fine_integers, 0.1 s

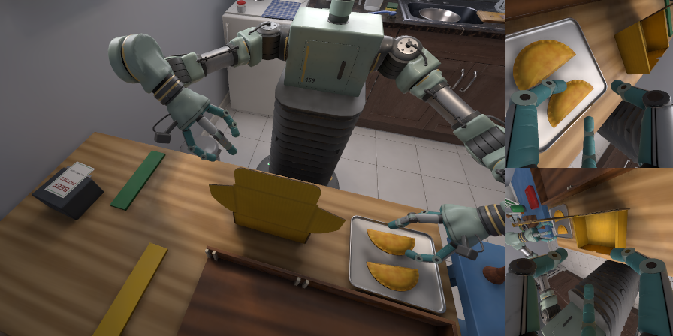R 546 -189 246, 3 67 -74, -60 -58 -55, 74, tips 0 -45 147, 39 22 147, -39 22 147. L 558 275 84, 4 -64 -77, 5 -77 64, 76, tips 0 46 146, 40 -23 146, -40 -23 146. Base. Camera 876 -21 630, -59 -18 -79, -29 96 0
54648,-18870,24567,-22945,7860,2551,7376,0,-4465,14666,3908,2229,14652,-3909,2227,14652,55809,27475,8359,24482,843,296,7584,0,4584,14631,3983,-2292,14612,-3985,-2289,14612,0,0,0

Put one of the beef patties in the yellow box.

54658,-18877,24563,-22951,7864,2534,7412,0,-4473,14662,3941,2212,14675,-3942,2211,14675,55825,27427,7216,24485,846,291,7647,0,4629,14601,4021,-2301,14615,-4024,-2298,14615,8,2,0
